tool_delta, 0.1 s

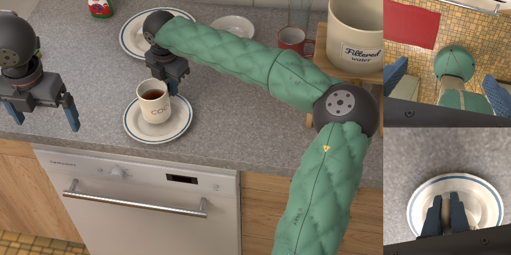R -140 996 950, 0 100 0, 78 0 -63, 11. L -351 752 651, 0 100 0, 98 0 -22, 110. Camera 1061, -7 77 63, 100 9 0

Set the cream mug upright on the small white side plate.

R500499510500499500489 L500500500500500500500
